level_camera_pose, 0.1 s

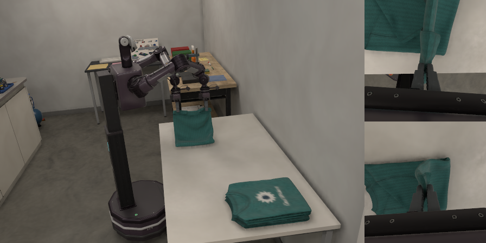R 107 839 2023, 2 98 -17, 9 -17 -98, 7. L -93 827 2009, 2 99 -17, 10 -17 -98, 5. Base. Camera 1048, -3 41 91, 100 7 0
R527710756502598483509483402007 L477707752502599483510483402005 B500500500

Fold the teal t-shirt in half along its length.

R526713759502598481509481402006 L476711756502598481510481402000
